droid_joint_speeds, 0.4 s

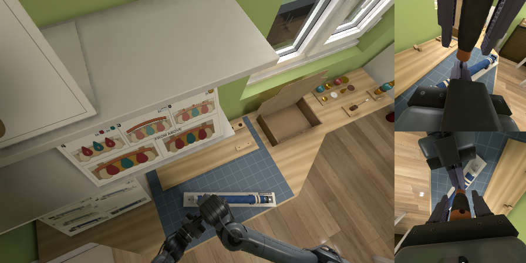R joints -4 25 -68 124 32 -100 83, 185 -48 224, 0 0 -100, 70 72 0, 54. L joints -29 20 -54 88 18 24 -3, 183 -45 159, 73 -65 -21, -67 -75 -1, 5. Torso joints 722. Base. Head 0 69. Camera 216 0 989, 36 0 -93, 0 -100 0

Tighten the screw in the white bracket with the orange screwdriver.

[0.25, -0.53, -0.11, -0.50, -0.11, -0.08, 0.16, 0.43, 0.00, 0.33, 0.21, 0.06, -0.09, 0.13, 0.28, 1.00, 0.000, 0.000, 0.000, 0.000, 0.00, 0.00]
